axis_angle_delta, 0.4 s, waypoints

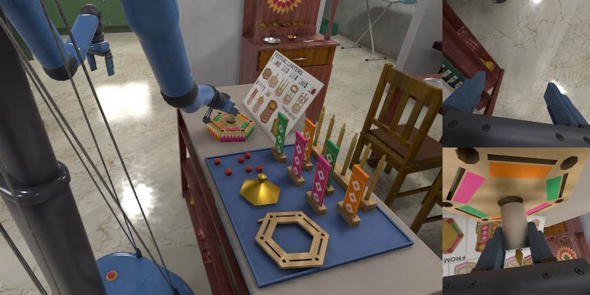R 689 -112 902, 77 -10 -63, 13 99 0, 37. L 483 418 1044, 0 0 -100, 0 100 0, 94. Base. Camera -376 -631 1535, 72 38 -57, 49 -87 3

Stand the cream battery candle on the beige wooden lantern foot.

right position: -0.1 0.0 0.0; rotation: -0.66 0.75 0.02 0.2; gripper: 2.4
left position: -0.1 0.0 0.0
base: 0.0 0.1 0.0
